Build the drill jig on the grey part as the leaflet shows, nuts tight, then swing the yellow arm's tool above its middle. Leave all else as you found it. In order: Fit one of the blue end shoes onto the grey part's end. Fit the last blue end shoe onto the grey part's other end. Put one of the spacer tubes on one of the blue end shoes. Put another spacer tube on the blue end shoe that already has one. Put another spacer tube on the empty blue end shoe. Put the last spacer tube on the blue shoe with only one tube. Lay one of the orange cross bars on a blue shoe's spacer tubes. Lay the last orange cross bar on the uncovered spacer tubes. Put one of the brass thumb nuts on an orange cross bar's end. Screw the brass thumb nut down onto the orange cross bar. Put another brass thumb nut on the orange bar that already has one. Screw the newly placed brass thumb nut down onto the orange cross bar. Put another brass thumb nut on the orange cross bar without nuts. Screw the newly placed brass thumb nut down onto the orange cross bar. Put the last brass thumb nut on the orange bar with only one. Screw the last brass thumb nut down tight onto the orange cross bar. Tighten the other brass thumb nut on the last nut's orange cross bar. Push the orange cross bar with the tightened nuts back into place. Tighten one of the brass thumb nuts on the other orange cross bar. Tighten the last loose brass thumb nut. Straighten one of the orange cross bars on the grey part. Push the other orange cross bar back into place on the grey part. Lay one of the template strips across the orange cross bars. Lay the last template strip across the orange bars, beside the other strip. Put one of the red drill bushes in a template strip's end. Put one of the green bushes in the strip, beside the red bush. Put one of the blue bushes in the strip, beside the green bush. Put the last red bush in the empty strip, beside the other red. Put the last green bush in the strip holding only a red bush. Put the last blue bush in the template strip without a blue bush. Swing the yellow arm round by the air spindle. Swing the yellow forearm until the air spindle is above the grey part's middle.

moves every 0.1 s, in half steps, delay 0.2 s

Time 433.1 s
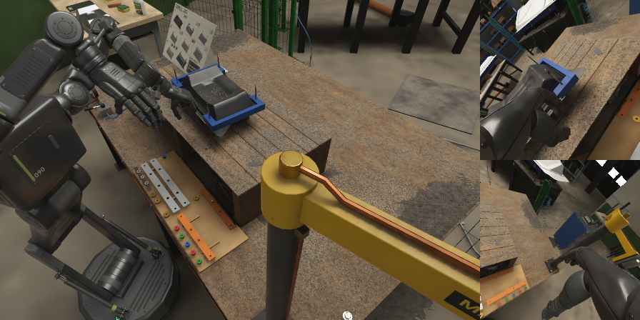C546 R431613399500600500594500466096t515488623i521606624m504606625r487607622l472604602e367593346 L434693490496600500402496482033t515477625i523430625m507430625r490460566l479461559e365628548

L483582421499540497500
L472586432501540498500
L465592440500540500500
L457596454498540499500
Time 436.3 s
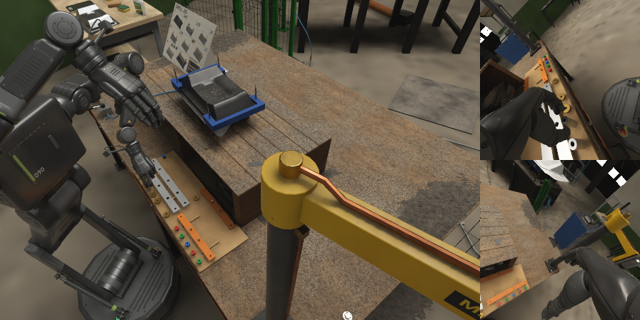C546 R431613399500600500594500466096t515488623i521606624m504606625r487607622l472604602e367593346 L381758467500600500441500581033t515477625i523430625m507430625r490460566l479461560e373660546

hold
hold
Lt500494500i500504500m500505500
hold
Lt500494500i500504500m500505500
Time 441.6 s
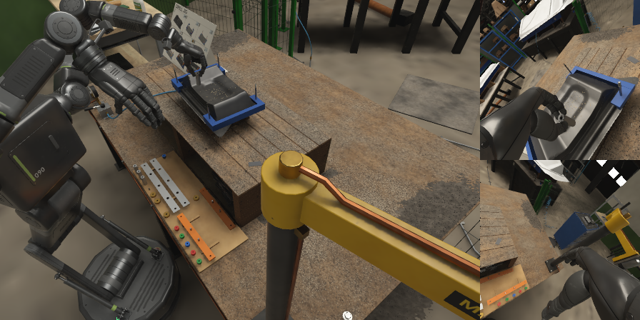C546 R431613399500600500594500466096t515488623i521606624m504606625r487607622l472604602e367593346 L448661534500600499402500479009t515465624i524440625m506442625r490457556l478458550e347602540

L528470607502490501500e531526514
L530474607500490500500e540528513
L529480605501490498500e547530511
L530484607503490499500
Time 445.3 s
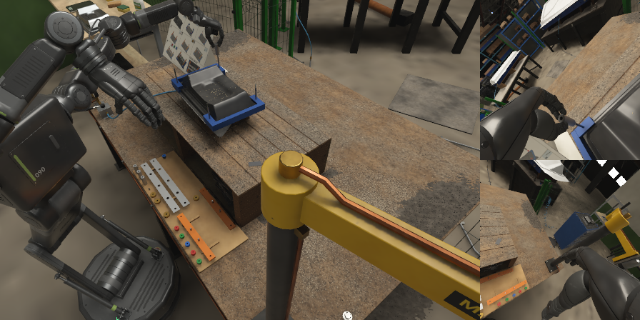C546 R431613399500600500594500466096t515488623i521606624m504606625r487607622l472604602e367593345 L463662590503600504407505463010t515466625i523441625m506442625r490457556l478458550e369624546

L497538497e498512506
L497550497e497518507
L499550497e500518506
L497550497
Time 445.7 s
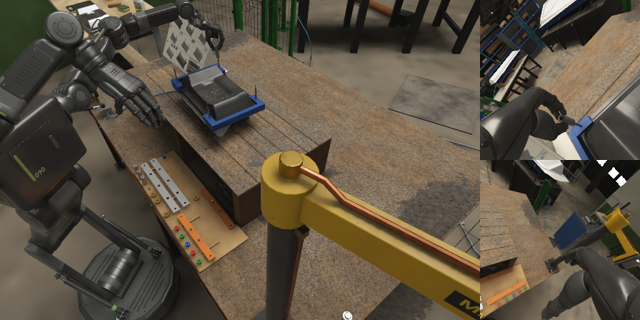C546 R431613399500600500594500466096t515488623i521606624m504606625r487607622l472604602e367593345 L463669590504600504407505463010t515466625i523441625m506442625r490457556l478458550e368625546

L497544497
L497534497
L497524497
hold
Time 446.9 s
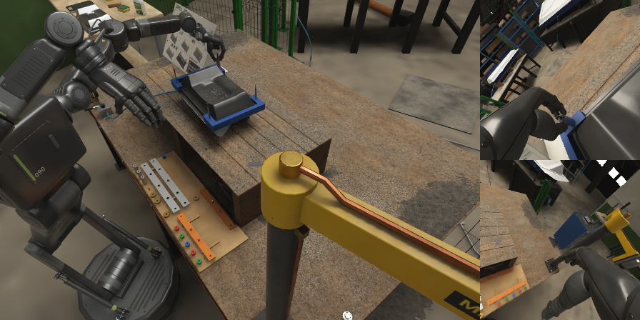C546 R431613399500600500594500466096t515488623i521606624m504606625r487607622l472604602e367593345 L463680590503600504407505463010t514466625i523440625m506441626r490457556l478458550e368628547

Lt500502500i500498500
Lt500503500i500497500m500497500
Lt500508500i500491500m500492500r500502504l500501503
Lt501509500i500491500m500491500
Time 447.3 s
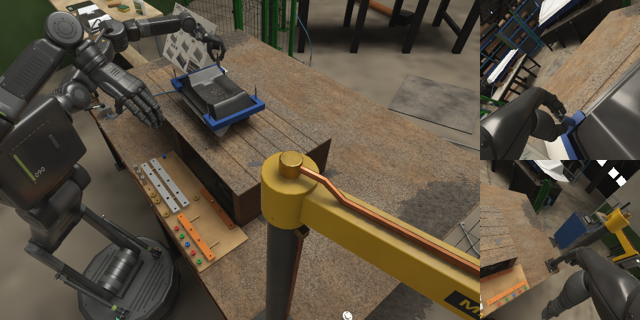C546 R431613399500600500594500466096t515488623i521606624m504606625r487607622l472604602e367593345 L463680590503600504407505463016t514469625i523437625m506439626r490457556l478458550e368628547

Lt501506500i500495500r500502507l501502506
Ll500501503
Lr500500504l501502503
Lr500500502l501501503
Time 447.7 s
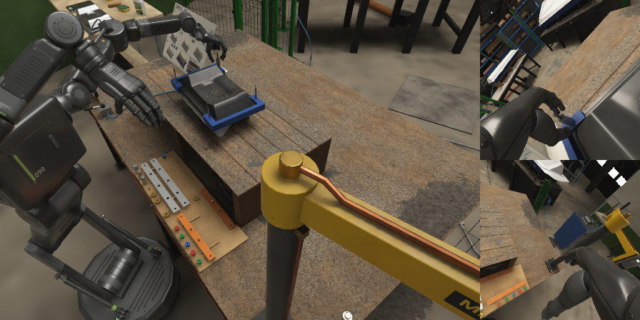C546 R431613399500600500594500466096t515488623i521606624m504606625r487607622l472604602e367593345 L463680590503600504407505463032t515477625i523429625m506430626r490459563l478460556e368628547

Lr500500502
hold
L499494497l500500501
L499492497
L499476497
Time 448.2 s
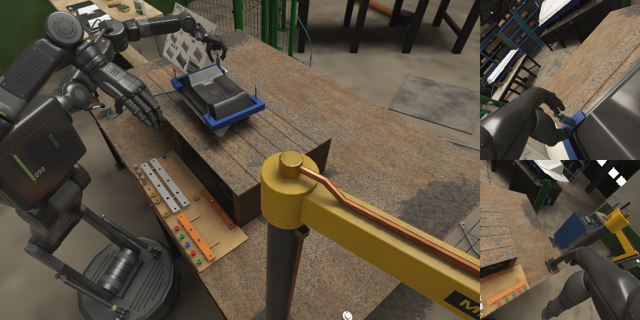C546 R431613399500600500594500466096t515488623i521606624m504606625r487607622l472604602e367593345 L463680590503600504407505463033t515477625i523429625m506430626r490459566l479461559e368628547

L499450497
L496432488
L491434473
L482446446
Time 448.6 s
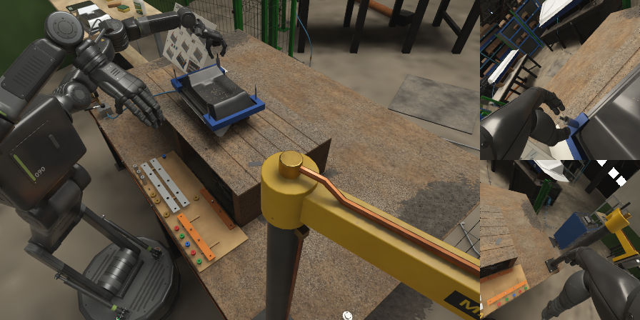C546 R431613399500600500594500466096t515488623i521606624m504606625r487607622l472604602e367593345 L463672590503600504407505463033t515477625i523429625m506430626r490459566l479461559e367626547

L471456417500502500500e450436490
L463472394
L461486387499504502500
L460498383497504501500
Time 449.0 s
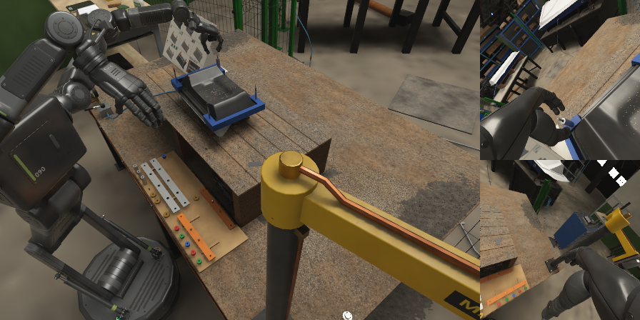C546 R431613399499600500594500466096t515488623i521606624m504606625r487607622l472604602e367593345 L458663575503600505407505464033t515477625i523429625m506430626r490459566l479461559e358613545

L464506386497506501500e457452478
L463512388497508501500e464456476
L464516386499510502500e470462476
L464520386497514501500e476470478
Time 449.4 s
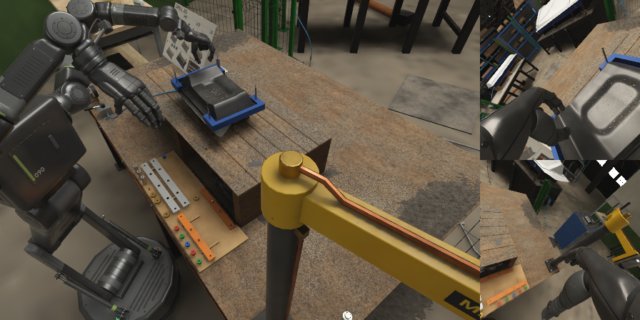C546 R431613399499600500594500466096t515488623i521606624m504606625r487607622l472604602e367593345 L450664552503600504405504468033t515477625i523429625m506430626r490459566l479461559e348602540

L464526386497516501500e481474482
L463534392497518501500e484496498
L465540393500522500500e489518513
L466548398500528500500
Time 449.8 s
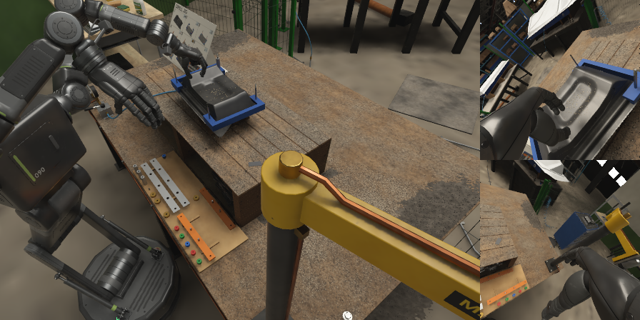C546 R431612399500600500594500466096t515488623i521606624m504606625r487607622l472604602e367593346 L443670530503600503403504478033t515477625i523429625m506430626r490459566l479461559e344597536

L466554402497532501500
L465562404497534501500
L464568408499536502500
L466576415499538502500
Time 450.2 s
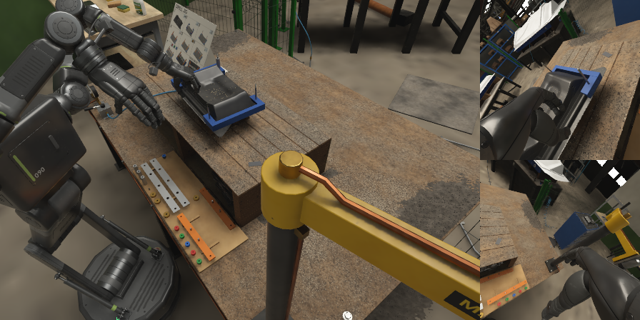C546 R431613399500600500594500466096t515488623i521606624m504606625r487607622l472604602e367593346 L435681510504600502400504499033t515477625i523429625m506430626r490459566l479461559e344601539

L464582420499540502500
L463586428499540502500
L460590436499538502500e543556522
L458594442499536502500
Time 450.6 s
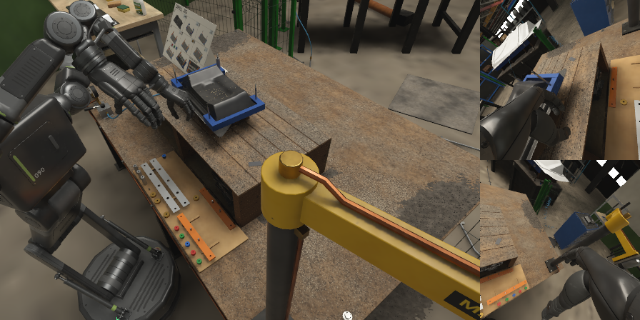C546 R431613399500600500594500466096t515488623i521606624m504606625r487607622l472604602e367593346 L428697494503600501403502526033t515477625i523429625m506430626r490459566l479461559e351611544

L456598447499536502500
L454596451500532500500
L452598457500530500500
L448598461500528500500
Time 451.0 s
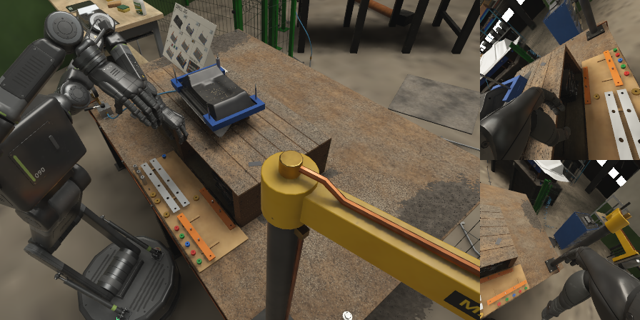C546 R431613399500600500594500466096t515488623i521606624m504606625r487607622l472604602e367593346 L419717484502600500413502549033t515477625i523429625m506430626r490459566l479461559e360625548

L442598466499526502500
L439592469499524502500
L431592472502522501500
L422580480502518501500
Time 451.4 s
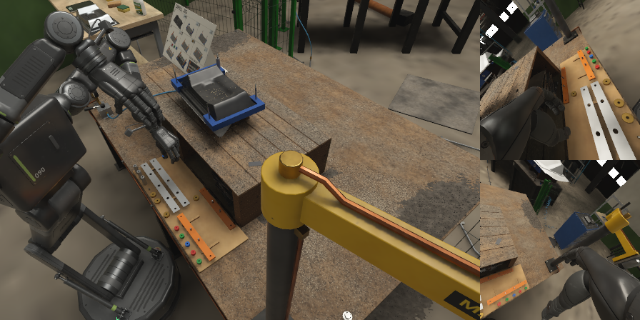C546 R431613399500600500594500466096t515488623i521606624m504606625r487607622l472604602e367593346 L408738476501600499423501564033t515477625i523429625m506430626r490459566l479461559e368640549

L409566485500514500500
L398546494500508500500
L386520502502502501500
L397506506502496501500
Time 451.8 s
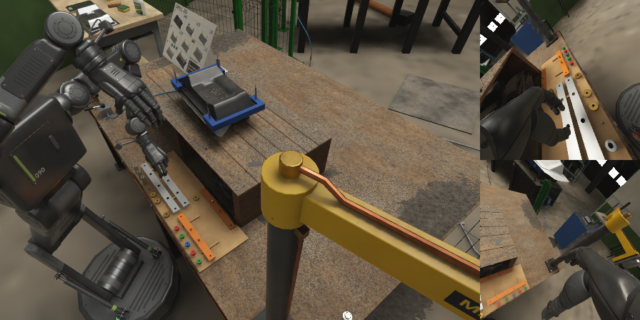C546 R431613399500600500594500466096t515488623i521606624m504606625r487607622l472604602e367593346 L390752474501600500430501571033t515477625i523429625m506430626r490459566l479461559e373649548

L424508508500494500500
L459512506
L484508503499498502500
hold
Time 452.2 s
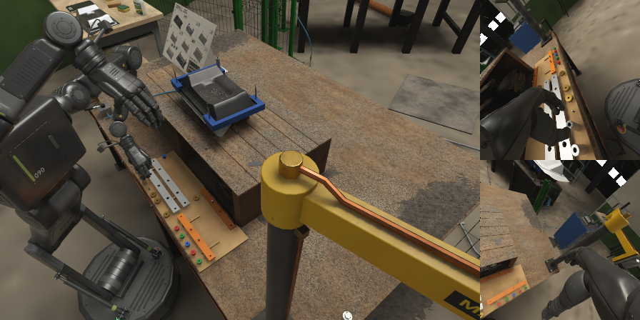C546 R431612399500600500594500466096t515488623i521606624m504606625r487607622l472604602e367593346 L374754476501600500428501569033t515477625i523429625m506430626r490459566l479461559e373652547

L501498498
hold
L498500499
L502508501502500501500
L504518501
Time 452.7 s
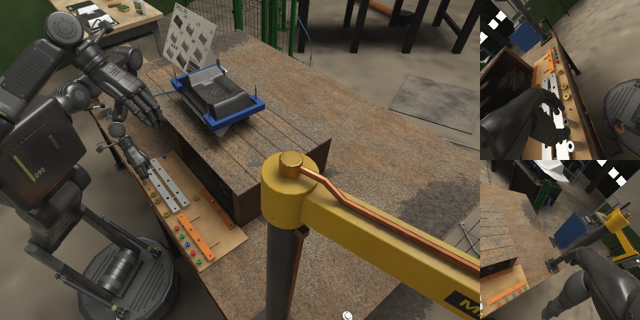C546 R431613399500600500594500466096t515488623i521606624m504606625r487607622l472604602e367593346 L374754476500600500428500569033t515477625i523429625m506430626r490459566l479461559e373652547

L504524501503500499500
L501522498
L501512498
hold
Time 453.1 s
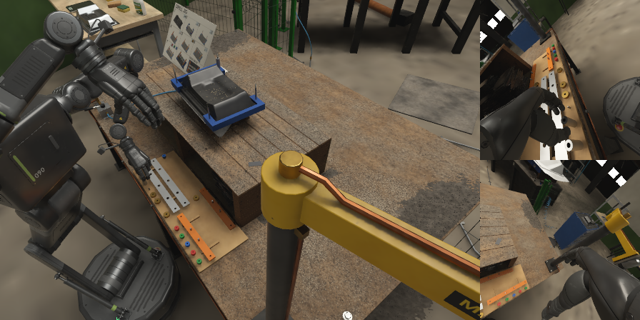C546 R431613399500600500594500466096t515488623i521606624m504606625r487607622l472604602e367593346 L374758476500600501428500569033t515477625i523429625m506430626r490459566l479461559e375656546

hold
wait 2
L501500498
L503500499
hold
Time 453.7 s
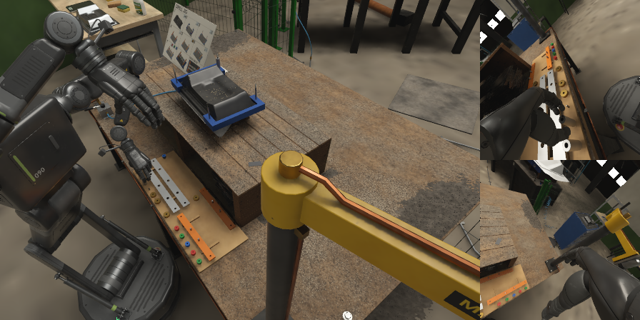C546 R431613399500600500594500466096t515488623i521606624m504606625r487607622l472604602e367593346 L374760476500600501428499569033t515477625i523429625m506430626r490459566l479461559e375656546

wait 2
Lt500493499i500505500m500506499
hold
Lt500494500i500505500m500506500
Lt500496500i500505500m500504500
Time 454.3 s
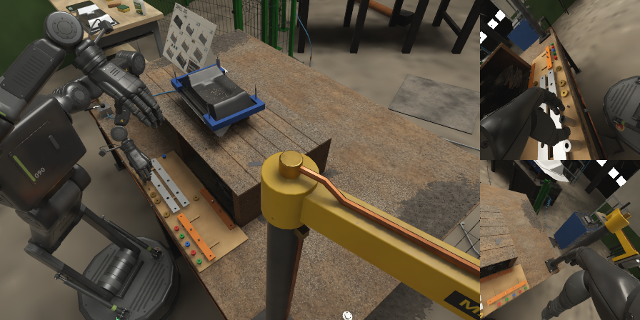C546 R431613399500600500594500466096t515488623i521606624m504606625r487607622l472604602e367593346 L375760476500600501428500569026t515474625i523432625m506433625r490459566l479461559e375656546

Lt500497500i500505500m500505500
Lt500496500i500505500m500505500
Lt500496500i500505500m500505500
Lt500501500i500506500m500505500
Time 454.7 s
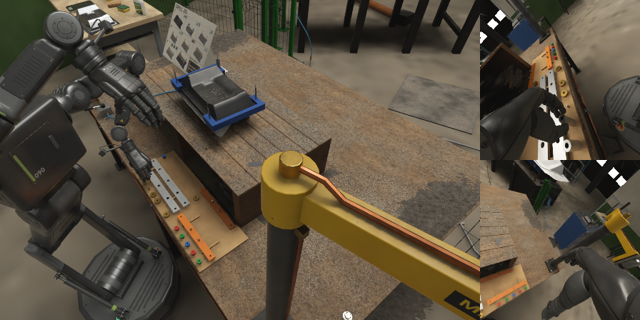C546 R431613399500600500594500466096t515488623i521606624m504606625r487607622l472604602e367593346 L375760476500600501428500569015t515469624i523438626m506439625r490459566l479461559e375656546

Lt500501500i500500499m500505500
Lt500492498i500502499m500501499
Lt501485496i499503498m500501498r500500498l500499498
Li499505499r500500497l501500497
